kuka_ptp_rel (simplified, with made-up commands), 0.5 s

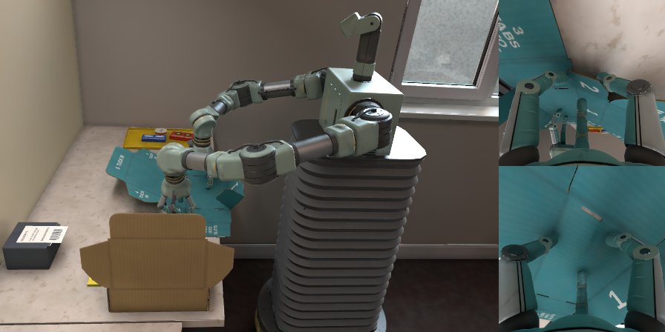R joints 73 24 -87 87 -137 103 31, 523 -108 797, -1 0 -100, -100 1 1, 81, tips 0 -48 147, 41 24 146, -42 24 146. L joints 80 24 -95 62 -98 82 34, 595 111 817, -8 -34 -94, 90 38 -21, 51, tips 0 34 147, 29 -16 146, -29 -16 147. Torso joints 340. Base. Camera 547 1366 1627, -12 -88 -46, -99 9 8

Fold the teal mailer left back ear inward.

R: PTP_REL {A1 -0.02, A2 -0.01, A3 0.02, A4 -0.15, A5 0.05, A6 -0.05, A7 -0.12}
R: GRIP(82.3)
L: PTP_REL {A1 0.93, A2 3.62, A3 1.88, A4 20.64, A5 -7.44, A6 -7.32, A7 21.68}
L: GRIP(49.6)
L: SET_thumb({thumb_x 0.0, thumb_y -1.3, thumb_z 0.2})
